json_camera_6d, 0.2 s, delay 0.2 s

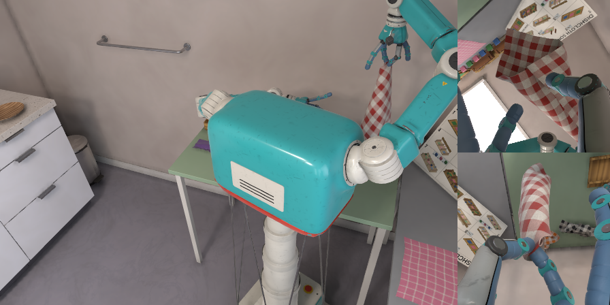R 530 -300 1160, 9 78 62, -27 -58 77, 0, tips 0 -8 121, 75 0 122, 0 3 119, -75 0 122. L 381 -153 1414, 91 38 -17, 35 -49 80, 39, tips 0 26 124, 96 0 108, 0 -26 123, -91 0 113. Base. Camera 1095, -9 -78 -62
{"right": {"position": [0.530, -0.300, 1.160], "rotation": [-0.959, 0.235, -0.161, -0.271, -0.580, 0.768], "gripper": 0.000, "thumb": [0.000, -0.008, 0.121], "index": [0.075, 0.000, 0.122], "middle": [0.000, 0.003, 0.119], "ring": [-0.075, 0.000, 0.122]}, "left": {"position": [0.381, -0.153, 1.414], "rotation": [-0.223, 0.782, 0.582, 0.352, -0.492, 0.796], "gripper": 0.039, "thumb": [0.000, 0.026, 0.124], "index": [0.096, 0.000, 0.108], "middle": [0.000, -0.026, 0.123], "ring": [-0.091, 0.000, 0.113]}, "base": [0.000, 0.000, 0.000]}

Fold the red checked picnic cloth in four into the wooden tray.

{"right": {"position": [0.530, -0.300, 1.160], "rotation": [-0.959, 0.235, -0.161, -0.271, -0.580, 0.768], "gripper": 0.000, "thumb": [0.000, 0.019, 0.097], "index": [0.076, 0.000, 0.122], "middle": [0.000, -0.029, 0.084], "ring": [-0.075, 0.000, 0.122]}, "left": {"position": [0.401, -0.153, 1.419], "rotation": [-0.199, 0.908, 0.369, 0.285, -0.307, 0.908], "gripper": 0.039, "thumb": [0.000, 0.026, 0.124], "index": [0.096, 0.000, 0.109], "middle": [0.000, -0.026, 0.123], "ring": [-0.094, 0.000, 0.110]}, "base": [0.000, 0.000, 0.000]}
